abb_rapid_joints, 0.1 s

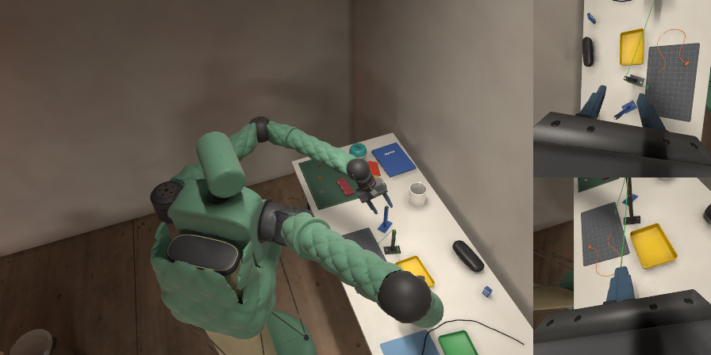R joints 48 138 -118 127 10 32 -144, 120 -652 146, 64 37 -68, 50 -87 0, 0. L joints 84 -15 -90 100 -103 62 -44, 392 -514 282, -11 -50 -86, -36 82 -44, 55. Torso joints 799. Camera -723 -627 1695, 60 33 -73, 33 -93 -15
T_ROB_R: MoveAbsJ [48.0,137.8,-117.6,127.4,10.3,32.4,-144.4], vmax, fine, tool0;
T_ROB_R: g_MoveTo 0.0;
T_ROB_L: MoveAbsJ [84.4,-14.7,-90.1,99.7,-102.5,61.8,-44.2], vmax, fine, tool0;
T_ROB_L: g_MoveTo 55.2;
Set_torso [799.1];

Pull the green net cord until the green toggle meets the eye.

T_ROB_R: MoveAbsJ [50.2,137.8,-122.9,123.9,9.3,35.5,-147.4], vmax, fine, tool0;
T_ROB_R: g_MoveTo 0.3;
